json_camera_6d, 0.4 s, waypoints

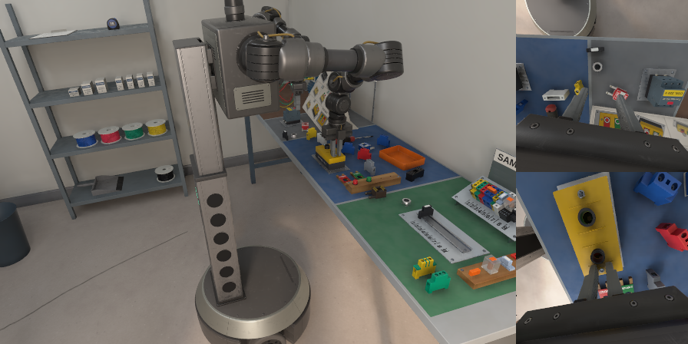R 316 -77 1398, 7 87 48, 96 -19 19, 15. L 191 -324 1685, 8 87 48, -6 -47 88, 50. Base. Camera 698, -8 -87 -48
{"right": {"position": [0.316, -0.077, 1.398], "rotation": [-0.255, -0.450, 0.856, 0.964, -0.186, 0.190], "gripper": 0.015}, "left": {"position": [0.191, -0.324, 1.685], "rotation": [-0.995, 0.099, -0.017, -0.062, -0.475, 0.878], "gripper": 0.050}, "base": [0.000, 0.000, 0.000]}

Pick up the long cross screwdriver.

{"right": {"position": [0.307, -0.185, 1.339], "rotation": [-0.386, -0.422, 0.821, 0.919, -0.249, 0.305], "gripper": 0.050}, "left": {"position": [0.314, -0.270, 1.633], "rotation": [-0.982, 0.152, -0.115, -0.174, -0.466, 0.868], "gripper": 0.050}, "base": [0.000, 0.000, 0.000]}
